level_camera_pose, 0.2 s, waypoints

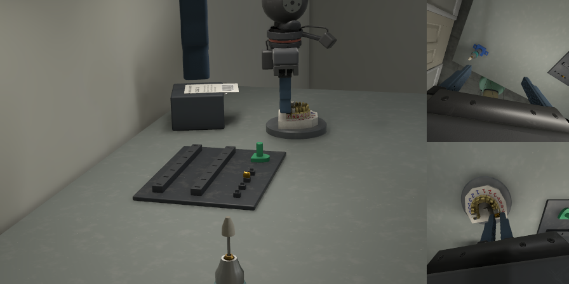R 130 376 1372, 0 100 0, -6 0 -100, 11. L -19 119 627, 0 100 0, -1 0 100, 110. Base. Camera 437, -1 31 95, 100 4 0
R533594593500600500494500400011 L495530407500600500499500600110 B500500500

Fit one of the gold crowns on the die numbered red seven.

R532594593500600500494500400000
